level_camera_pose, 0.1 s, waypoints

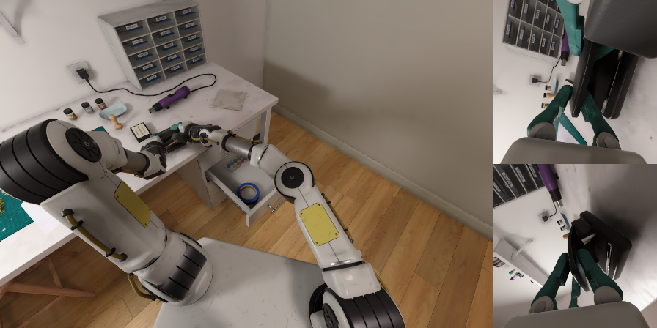R -266 528 561, -80 34 49, 22 93 -28, 8. L -321 530 519, -26 34 91, 22 93 -29, 8. Camera 958, 0 80 61, 100 0 0
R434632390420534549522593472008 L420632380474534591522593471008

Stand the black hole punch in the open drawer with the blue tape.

R461630392422542546527590465000 L447630382476542588527590465000
